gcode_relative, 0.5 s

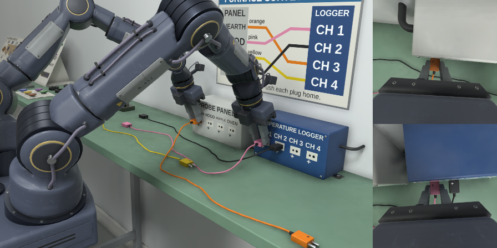R 634 -246 68, 40 -1 -91, 0 -100 1, 24. L 637 33 69, 39 1 -92, 0 -100 -1, 24. Base. Camera -158 -859 406, 62 73 -29, 76 -64 0

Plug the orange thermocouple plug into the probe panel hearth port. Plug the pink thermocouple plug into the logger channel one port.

T1 G91 G1 X-0.5 Y-0.6 Z0.5 A0.1 B0.0 C0.0 S39.2
T2 G91 G1 X-0.4 Y-0.5 Z0.5 A0.0 B0.0 C0.0 S35.6
